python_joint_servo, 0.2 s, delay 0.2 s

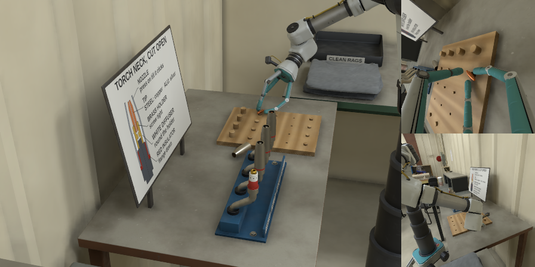R joints 108 130 -136 98 140 -46 81, 239 -549 40, 70 43 -57, -49 -29 -82, 24, tips 0 -19 199, 16 9 200, -16 9 200. Torso joints 451. Base. Camera 831 1052 869, -20 -86 -48, -97 24 -2
arm.servo_j([1.882, 2.277, -2.373, 1.709, 2.450, -0.797, 1.413])
arm.gripper.move(0.024)
arm.move_thumb(0.000, -0.019, 0.199)
arm.move_index(0.016, 0.009, 0.200)
arm.move_middle(-0.016, 0.009, 0.200)
torso.move(0.451)
base.move(0.000, 0.000, 0.000)

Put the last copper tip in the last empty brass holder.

arm.servo_j([1.905, 2.283, -2.386, 1.702, 2.431, -0.802, 1.420])
arm.gripper.move(0.023)
arm.move_index(0.015, 0.009, 0.199)
arm.move_middle(-0.015, 0.008, 0.199)
torso.move(0.452)
